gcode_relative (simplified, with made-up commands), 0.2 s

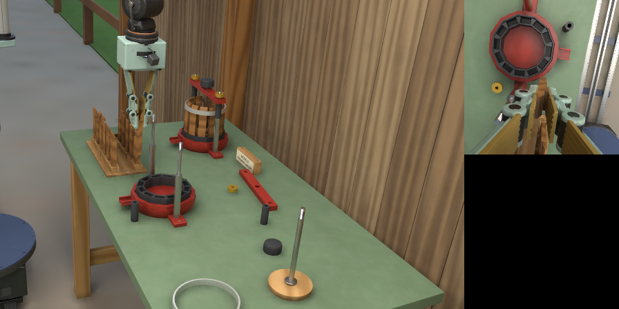R 811 177 257, -2 1 -100, -38 -92 0, 13. Base. Camera 1955 -819 832, -57 72 -40, 76 65 9

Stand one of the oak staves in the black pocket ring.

G91 G1 X35.5 Y-20.2 Z-23.0 A0.0 B0.0 C0.0 S0.4
